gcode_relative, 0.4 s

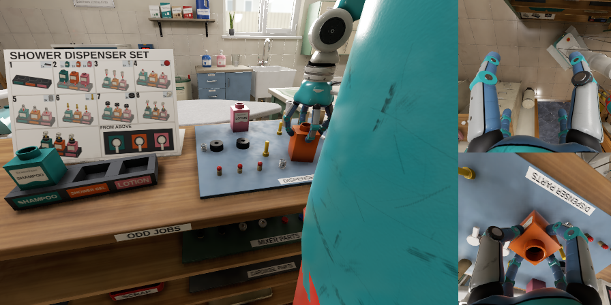R 182 -539 84, -1 -1 -100, 90 43 -1, 50, tips 0 -31 123, 32 0 123, 0 32 123, -32 0 123. L 436 285 323, 0 0 -100, 0 -100 0, 126, tips 0 73 123, 73 0 123, 0 -73 123, -73 0 123. Base. Head -58 31. Camera 124 -77 278, 45 -73 -52, -85 -53 0

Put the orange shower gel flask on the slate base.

T1 G91 G1 X33.7 Y33.6 Z50.1 A0.1 B-0.2 C-5.1 S35.1
T2 G91 G1 X-0.4 Y0.0 Z0.1
